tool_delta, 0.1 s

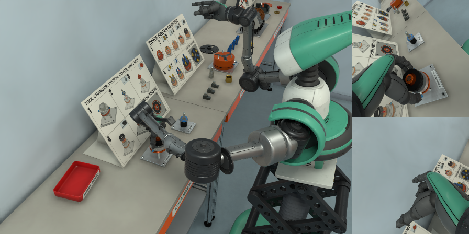R 80 497 1398, -100 8 -3, -3 3 100, 72, tips 15 -12 123, 15 106 124, 6 44 75, -10 40 66, -21 39 60. L -72 878 1026, -1 100 -1, -31 -1 -95, 66, tips 15 -6 125, 24 -87 126, 6 -88 126, -9 -40 66, -21 -39 59. Base. Camera 966, 0 60 80, 100 0 0

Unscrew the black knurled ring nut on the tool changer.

R500501500500500500499t500500500i500500500m500500500r500500501l500500500 L500499500501500556499t500500500i500500500m500500500r500500500l500500500 B500500500
